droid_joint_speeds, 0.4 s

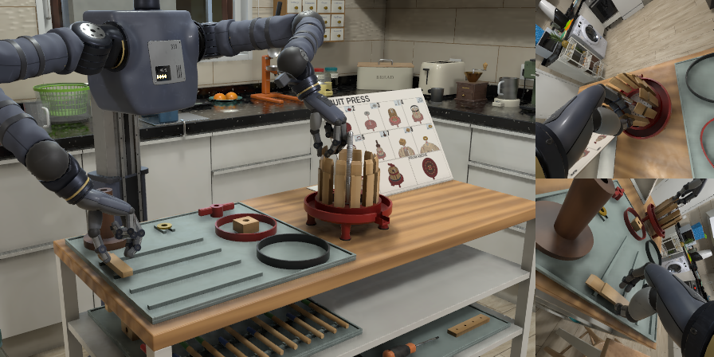R joints 54 86 -82 87 134 -45 -104, 448 -477 44, 24 -8 -97, 31 95 0, 30, tips 14 25 124, 23 69 125, 7 69 125, -10 41 66, -21 40 59. L joints 99 13 -107 83 67 -74 88, 613 15 177, -9 1 -100, -98 -20 8, 3, tips 15 -38 125, 22 -56 123, 4 -56 121, -10 -40 66, -21 -39 59. Torso joints 807. Base. Camera 1328 -1183 499, -57 78 -27, 81 59 0

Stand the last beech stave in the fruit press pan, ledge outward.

[-0.04, -0.05, -0.01, -0.04, 0.03, 0.03, -0.05, 0.69, 0.000, 0.000, 0.000, 0.000, 0.000, 0.000, 0.000, 0.000, 0.000, 0.000, 0.000, 0.000, 0.000, 0.000, 0.000, -0.05, -0.01, -0.02, -0.02, -0.04, 0.03, 0.02, 1.00, 0.000, 0.000, 0.000, 0.000, 0.000, 0.000, 0.000, 0.000, 0.000, 0.000, 0.000, 0.000, 0.000, 0.000, 0.000, 0.000, 0.000, 0.000, 0.000]
